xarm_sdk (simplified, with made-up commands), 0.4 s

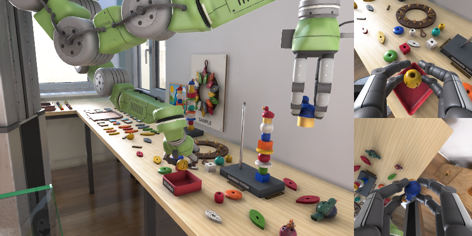R 602 -450 1109, 0 0 -100, -51 -86 0, 17, tips 18 -15 144, 18 18 145, -18 12 144, -18 -17 145. L 439 -33 857, 24 66 -71, 94 -34 0, 13, tips 18 17 144, 18 -12 143, -18 -25 146, -18 25 146. Base. Camera 325 -881 1191, 10 97 -22, 99 -11 1
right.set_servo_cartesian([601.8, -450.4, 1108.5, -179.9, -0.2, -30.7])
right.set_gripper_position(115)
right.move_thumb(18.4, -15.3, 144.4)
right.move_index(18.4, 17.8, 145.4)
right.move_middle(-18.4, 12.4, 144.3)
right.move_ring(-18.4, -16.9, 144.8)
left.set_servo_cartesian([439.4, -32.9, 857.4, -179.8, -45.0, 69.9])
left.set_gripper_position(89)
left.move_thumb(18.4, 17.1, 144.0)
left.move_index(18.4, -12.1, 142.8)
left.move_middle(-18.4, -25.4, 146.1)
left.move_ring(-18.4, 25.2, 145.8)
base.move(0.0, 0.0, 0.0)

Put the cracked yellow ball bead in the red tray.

right.set_servo_cartesian([601.8, -450.4, 1108.9, -179.9, -0.2, -30.7])
right.set_gripper_position(11)
right.move_thumb(17.8, -9.0, 142.2)
right.move_index(19.4, 0.6, 138.4)
right.move_middle(-17.4, 6.5, 142.3)
right.move_ring(-17.9, -2.5, 138.8)
left.set_servo_cartesian([440.3, -32.7, 808.2, -179.9, -45.0, 69.9])
left.set_gripper_position(130)
left.move_thumb(18.4, 21.1, 145.0)
left.move_index(18.4, -17.1, 143.8)
left.move_middle(-18.4, -17.4, 144.1)
left.move_ring(-18.4, 18.2, 143.8)
base.move(0.1, 0.1, 0.0)
